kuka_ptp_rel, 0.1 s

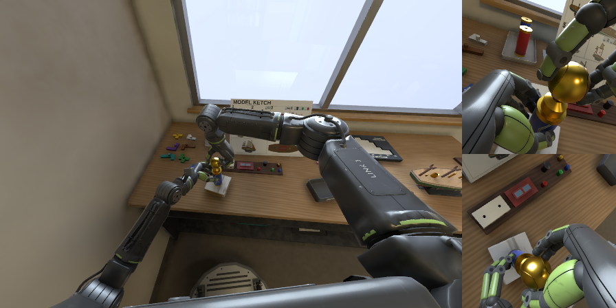R joints 83 8 -91 76 80 -95 151, 500 17 181, -6 45 -89, 10 -88 -46, 49, tips 15 15 124, 24 79 126, 6 79 126, -10 40 66, -21 39 60. L joints 10 18 -27 102 31 -40 55, 499 26 106, 15 -80 -59, -99 -17 -1, 33, tips 16 -23 124, 21 -71 125, 5 -70 125, -12 -65 122, -28 -67 110. Torso joints 462. Base. Head -5 48. Camera 101 -7 670, 67 -6 -74, -9 -100 0

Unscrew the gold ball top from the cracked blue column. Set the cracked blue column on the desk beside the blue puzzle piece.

R: GRIP(49.2)
L: PTP_REL {A1 0.00, A2 0.03, A3 0.03, A4 0.10, A5 0.00, A6 -0.09, A7 0.04}
L: GRIP(17.8)
